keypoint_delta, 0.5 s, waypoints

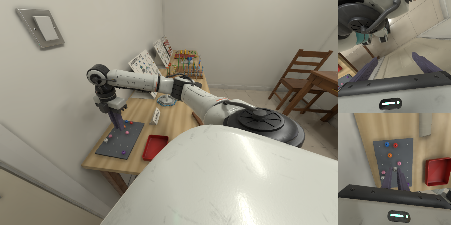R -243 413 394, 0 100 0, 92 0 -39, 17. L -251 198 -269, 0 100 0, -50 0 -87, 128. Base. Head -60 39. Camera 488, 0 63 77, 100 0 0

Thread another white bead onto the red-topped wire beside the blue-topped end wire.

R603469516502499491498499506 L500500500 B500500500
